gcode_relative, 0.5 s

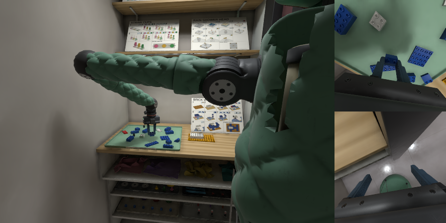R 423 -61 24, 34 0 -94, 0 -100 0, 110. L 509 703 65, 0 0 -100, 61 -79 0, 30. Base. Camera -505 241 472, 92 31 -22, 32 -95 0

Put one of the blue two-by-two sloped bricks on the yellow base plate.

T2 G91 G1 X53.3 Y-129.5 Z0.7 A0.2 B0.2 C-12.9 S20.4
